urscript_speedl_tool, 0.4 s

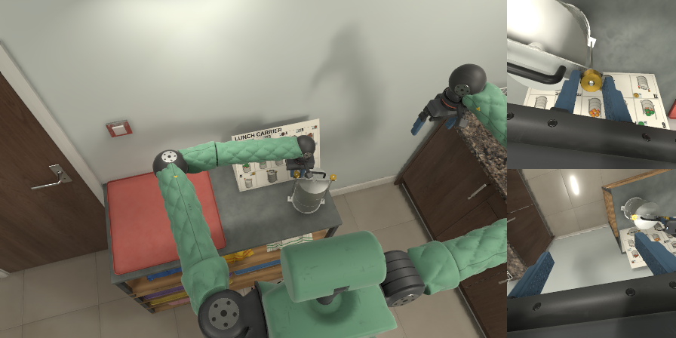R 593 917 700, 0 100 0, -97 0 -23, 110. L 226 1359 777, 0 100 0, -100 0 -8, 32. Base. Camera 1611, 3 86 51, 100 -3 0

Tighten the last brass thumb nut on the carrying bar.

speedl(in_tool([0.000, 0.000, 0.000, 0.00, 0.00, 0.00]), a=5) # right
rq_move(0) # right
speedl(in_tool([-0.001, -0.001, 0.001, 0.00, 0.01, -2.03]), a=5) # left
rq_move(182) # left
set_base([0.000, 0.000, 0.000])
